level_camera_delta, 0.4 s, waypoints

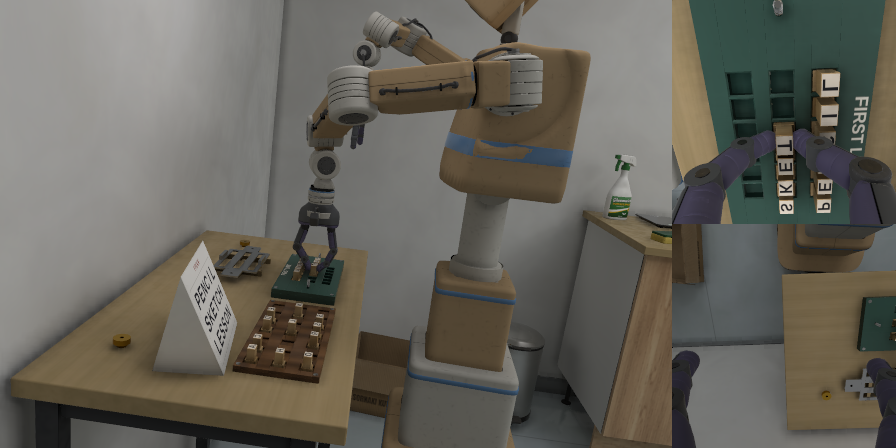R 73 136 1585, 0 100 0, -16 0 -99, 126, tips 0 -74 146, 0 74 147. L -7 397 1251, 0 100 0, -100 0 9, 9, tips 0 14 147, 0 -12 147. Base. Camera 443, 2 23 97, 99 -11 0

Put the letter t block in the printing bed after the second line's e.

R500500501500500500500 L501505500500500500491t500499500i500501500 B500500500
